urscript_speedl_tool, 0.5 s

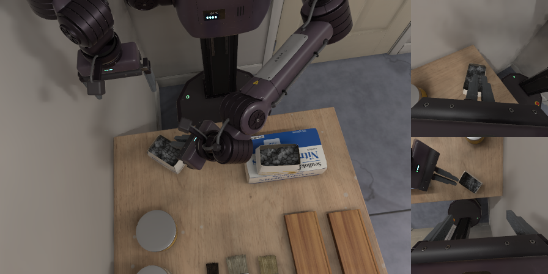R -214 578 366, 0 100 0, -99 0 -12, 110. L -119 739 303, -65 68 35, 48 1 88, 6. Camera 1766, -6 92 39, 100 7 0

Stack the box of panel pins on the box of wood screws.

speedl(in_tool([0.000, 0.001, 0.000, 0.00, 0.00, 0.00]), a=5) # right
rq_move(0) # right
speedl(in_tool([-0.070, -0.027, 0.061, -0.13, -0.03, 0.10]), a=5) # left
rq_move(48) # left
